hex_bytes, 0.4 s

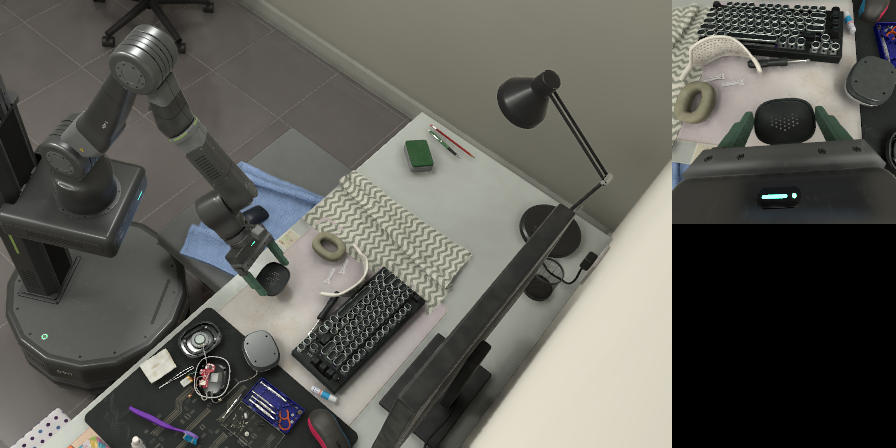R 19 1451 854, 61 71 -34, -48 0 -88, 88. Camera 1511, 10 82 57, 99 -12 0

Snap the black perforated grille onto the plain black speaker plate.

92AB258E2B16748544360
